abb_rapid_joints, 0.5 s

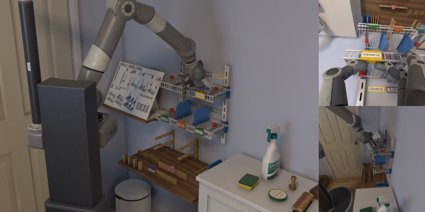R joints 49 20 9 107 -2 28 -113, 554 -403 514, 41 -24 -88, 50 87 -1, 16, tips 0 -23 158, 30 97 176, 0 17 160, -30 95 175. Torso joints 930. Base. Camera -1366 -697 1131, 91 25 -34, 26 -97 0
MoveAbsJ [48.8,20.4,8.7,107.3,-2.1,28.4,-113.0], vmax, fine, tool0;
g_MoveTo 16.0;
Set_thumb [0.0,-22.6,158.2];
Set_index [30.3,97.4,175.6];
Set_middle [0.0,16.7,160.4];
Set_ring [-30.3,95.2,175.4];
Set_torso [929.5];
Set_base [0.0,0.0,0.0];

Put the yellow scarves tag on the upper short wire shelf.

MoveAbsJ [48.7,20.3,8.7,107.2,-2.2,28.6,-113.1], vmax, fine, tool0;
g_MoveTo 25.6;
Set_thumb [0.0,-28.0,158.1];
Set_index [30.3,101.7,173.2];
Set_middle [0.0,23.1,160.5];
Set_ring [-30.3,99.8,172.7];
